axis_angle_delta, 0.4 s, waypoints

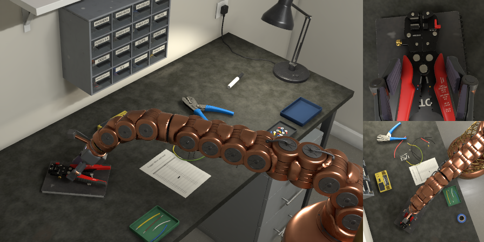R 850 399 46, 48 35 -80, 59 -81 0, 64. Camera -247 1234 1318, 49 -62 -61, -75 -66 8

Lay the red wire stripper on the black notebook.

position: 0.2 -0.1 -1.5; rotation: 0.57 -0.71 -0.42 0.4; gripper: 5.8
